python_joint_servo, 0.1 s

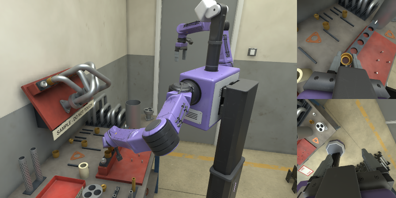R joints 169 2 -19 90 30 -95 9, 468 -379 1267, 0 0 -100, 0 -100 0, 94. L joints 96 117 51 127 -81 -24 -29, 387 381 909, 64 -36 -68, -49 -87 0, 34. Torso joints 816. Base. Camera -348 932 1523, 61 -71 -36, -75 -66 2
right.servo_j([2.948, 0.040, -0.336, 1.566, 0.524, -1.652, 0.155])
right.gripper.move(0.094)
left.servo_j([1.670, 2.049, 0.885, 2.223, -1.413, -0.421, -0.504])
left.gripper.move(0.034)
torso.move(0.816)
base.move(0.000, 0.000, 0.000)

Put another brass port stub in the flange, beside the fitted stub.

left.servo_j([1.664, 2.042, 0.869, 2.222, -1.436, -0.401, -0.497])
left.gripper.move(0.024)
